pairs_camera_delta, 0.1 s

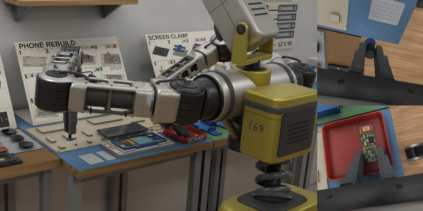R 82 96 1750, 45 67 59, 61 26 -75, 25. L -254 66 1514, -6 96 29, 60 26 -75, 16. Base. Camera 602, 6 -96 -28

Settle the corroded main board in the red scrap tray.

R: position x=+2 y=-8 z=-1 rotation rx=-3.9 ry=-1.4 rz=+4.8 grip=-6 | L: grip=-16 | base forward=+0 left=+0 turn_left=+0.0
